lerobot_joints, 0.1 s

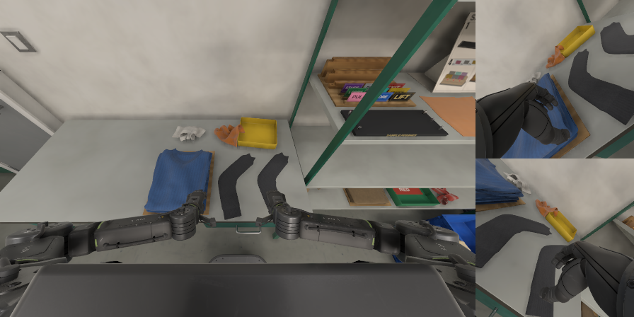R joints 25 48 -83 127 -12 -78 88, 348 -127 274, 9 0 -100, 100 0 9, 45, tips 12 10 104, 18 68 105, 4 68 105, -10 68 102, -23 70 92. L joints 25 50 -82 127 -12 -76 88, 347 142 272, 9 0 -100, -100 0 -9, 45, tips 12 -10 104, 17 -68 105, 3 -68 105, -11 -68 103, -24 -70 92. Torso joints 885. Base. Head 0 54. Camera 125 3 907, 58 0 -81, 0 -100 0
{"right_j1.pos": 25.1, "right_j2.pos": 48.2, "right_j3.pos": -82.5, "right_j4.pos": 126.8, "right_j5.pos": -11.5, "right_j6.pos": -77.7, "right_j7.pos": 87.5, "right_grip.pos": 56, "right_thumb_x.pos": 12.5, "right_thumb_y.pos": 10.5, "right_thumb_z.pos": 104.5, "right_index_x.pos": 17.5, "right_index_y.pos": 68.2, "right_index_z.pos": 105.2, "right_middle_x.pos": 3.8, "right_middle_y.pos": 67.6, "right_middle_z.pos": 105.5, "right_ring_x.pos": -10.2, "right_ring_y.pos": 68.3, "right_ring_z.pos": 102.2, "right_little_x.pos": -22.9, "right_little_y.pos": 70.1, "right_little_z.pos": 91.9, "left_j1.pos": 24.9, "left_j2.pos": 50.4, "left_j3.pos": -82.4, "left_j4.pos": 127.2, "left_j5.pos": -11.5, "left_j6.pos": -76.2, "left_j7.pos": 88.0, "left_grip.pos": 56, "left_thumb_x.pos": 12.5, "left_thumb_y.pos": -10.3, "left_thumb_z.pos": 104.3, "left_index_x.pos": 17.5, "left_index_y.pos": -67.7, "left_index_z.pos": 105.3, "left_middle_x.pos": 3.4, "left_middle_y.pos": -68.3, "left_middle_z.pos": 105.0, "left_ring_x.pos": -10.8, "left_ring_y.pos": -68.4, "left_ring_z.pos": 102.5, "left_little_x.pos": -23.5, "left_little_y.pos": -70.4, "left_little_z.pos": 91.7, "t1.pos": 884.9, "forward.pos": 0.0, "left.pos": 0.0, "turn_left.pos": 0.0, "pan.pos": -0.1, "tilt.pos": 54.5}

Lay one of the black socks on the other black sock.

{"right_j1.pos": 26.6, "right_j2.pos": 46.5, "right_j3.pos": -81.2, "right_j4.pos": 125.1, "right_j5.pos": -9.0, "right_j6.pos": -78.4, "right_j7.pos": 86.6, "right_grip.pos": 59, "right_thumb_x.pos": 12.5, "right_thumb_y.pos": 9.0, "right_thumb_z.pos": 104.5, "right_index_x.pos": 17.5, "right_index_y.pos": 69.8, "right_index_z.pos": 105.2, "right_middle_x.pos": 3.8, "right_middle_y.pos": 70.1, "right_middle_z.pos": 105.5, "right_ring_x.pos": -10.2, "right_ring_y.pos": 70.3, "right_ring_z.pos": 102.2, "right_little_x.pos": -22.9, "right_little_y.pos": 72.1, "right_little_z.pos": 91.9, "left_j1.pos": 25.6, "left_j2.pos": 50.5, "left_j3.pos": -82.7, "left_j4.pos": 127.4, "left_j5.pos": -11.0, "left_j6.pos": -74.8, "left_j7.pos": 86.5, "left_grip.pos": 59, "left_thumb_x.pos": 12.5, "left_thumb_y.pos": -8.8, "left_thumb_z.pos": 104.3, "left_index_x.pos": 17.5, "left_index_y.pos": -70.2, "left_index_z.pos": 105.3, "left_middle_x.pos": 3.4, "left_middle_y.pos": -69.8, "left_middle_z.pos": 105.0, "left_ring_x.pos": -10.8, "left_ring_y.pos": -70.9, "left_ring_z.pos": 102.5, "left_little_x.pos": -23.5, "left_little_y.pos": -71.9, "left_little_z.pos": 91.7, "t1.pos": 884.9, "forward.pos": 0.0, "left.pos": -0.1, "turn_left.pos": 0.0, "pan.pos": 0.0, "tilt.pos": 54.5}
